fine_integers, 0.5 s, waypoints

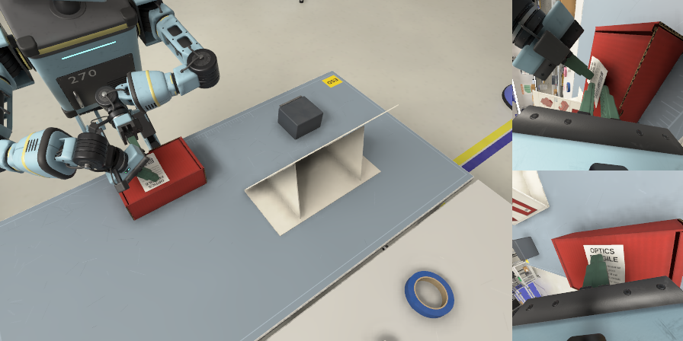R 595 -18 95, 7 53 -84, 3 -85 -53, 0. L 510 -20 106, 91 -1 -42, -42 0 -91, 12. Base. Camera 1236 -95 879, -50 34 -80, 56 83 0
59490,-1845,9485,-25778,-154,-1082,0,50996,-1952,10624,-15206,15228,-9792,1195,0,0,0

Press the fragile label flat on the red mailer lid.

57578,-1884,10739,-25835,-148,-1014,32,47181,1022,12745,-15203,15228,-9800,6009,0,-7,1
